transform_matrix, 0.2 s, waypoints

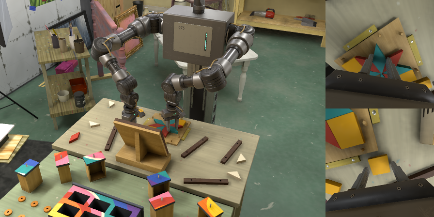R 484 -207 845, 0 0 -100, 100 0 0, 63. L 399 2 861, 0 1 -100, 72 -70 0, 36. Base. Camera 1756 539 1948, -77 -33 -55, -40 91 1
right matrix: 0.000 1.000 0.003 0.484 1.000 0.000 -0.002 -0.207 -0.002 0.003 -1.000 0.845; gripper: 0.063
left matrix: 0.697 0.717 0.003 0.399 0.717 -0.697 0.005 0.002 0.006 -0.002 -1.000 0.861; gripper: 0.036
base: 0.000 0.000 0.000

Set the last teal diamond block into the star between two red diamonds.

right matrix: 0.000 1.000 0.003 0.484 1.000 0.000 -0.001 -0.207 -0.001 0.003 -1.000 0.844; gripper: 0.048
left matrix: 0.697 0.718 0.003 0.398 0.718 -0.697 0.005 0.001 0.006 -0.002 -1.000 0.860; gripper: 0.051
